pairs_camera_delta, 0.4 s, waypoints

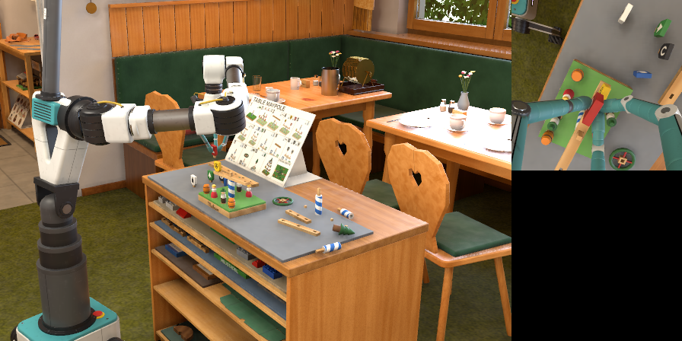R -144 -75 2314, 0 94 33, 85 -17 49, 7, tips 0 -13 199, 6 6 198, -6 6 198. Base. Camera 1628, 0 -95 -32

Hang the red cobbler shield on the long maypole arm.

position x=+95 y=+44 z=-108 rotation rx=-0.6 ry=-2.1 rz=-0.9 grip=-7 thumb thumb_x=+0 thumb_y=+7 thumb_z=-2 index index_x=-2 index_y=-5 index_z=-1 middle middle_x=+2 middle_y=-4 middle_z=-2 | base forward=+0 left=+0 turn_left=+0.0
